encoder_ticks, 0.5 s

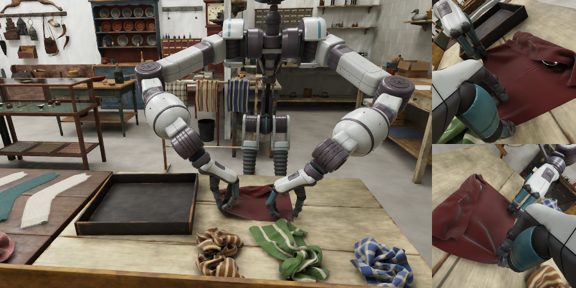R joints 86 44 -94 79 115 -51 -75, 723 -183 851, 8 0 -100, -4 100 -1, 0, tips 19 48 154, 29 63 155, 6 63 154. L joints 80 33 -88 78 102 -49 -55, 709 31 821, 1 0 -100, -4 100 0, 42, tips 21 -27 154, 30 -89 155, 6 -89 155. Torso joints 534. Base. Camera 1575 -107 1402, -93 -11 -36, -11 99 -2
3023,2552,981,2950,3358,1471,1198,0,19,48,154,29,63,155,6,63,154,2956,2418,1047,2940,3206,1491,1422,42,21,-27,154,30,-89,155,6,-89,155,534,0,0,2048

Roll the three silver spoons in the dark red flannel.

3023,2552,981,2950,3358,1471,1198,0,23,71,147,29,49,150,6,56,151,2958,2417,1045,2939,3207,1491,1423,43,21,-27,153,30,-90,155,6,-90,155,533,0,0,2048
